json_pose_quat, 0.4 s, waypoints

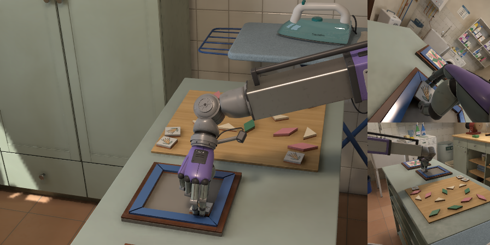R 667 309 31, 2 17 -99, -14 98 17, 43, tips 15 18 122, 23 76 123, 7 75 123, -8 28 65, -17 31 57. Base. Camera 285 1260 814, 35 -80 -48, -92 -38 -4
{"arm": {"position": [0.667, 0.309, 0.031], "rotation": [0.014, -0.067, 0.994, 0.084], "gripper": 0.043, "thumb": [0.015, 0.018, 0.122], "index": [0.023, 0.076, 0.123], "middle": [0.007, 0.075, 0.123], "ring": [-0.008, 0.028, 0.065], "little": [-0.017, 0.031, 0.057]}, "base": [0.000, 0.000, 0.000]}

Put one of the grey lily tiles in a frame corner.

{"arm": {"position": [0.666, 0.310, 0.031], "gripper": 0.028, "thumb": [0.015, 0.021, 0.122], "index": [0.023, 0.075, 0.123], "middle": [0.007, 0.073, 0.123], "ring": [-0.008, 0.028, 0.063], "little": [-0.017, 0.031, 0.058]}, "base": [0.000, 0.001, 0.000]}
